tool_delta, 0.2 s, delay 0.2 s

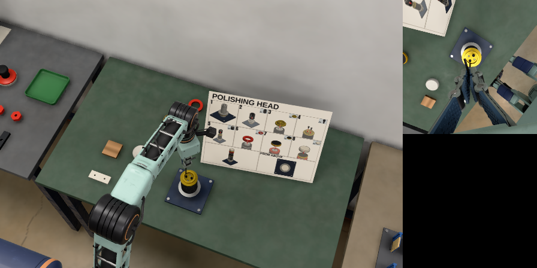R -49 1368 645, 0 100 -1, 43 -1 -90, 3. Base. Camera 1614, 0 88 48, 100 0 0

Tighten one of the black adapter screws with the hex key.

R500500509500500500497
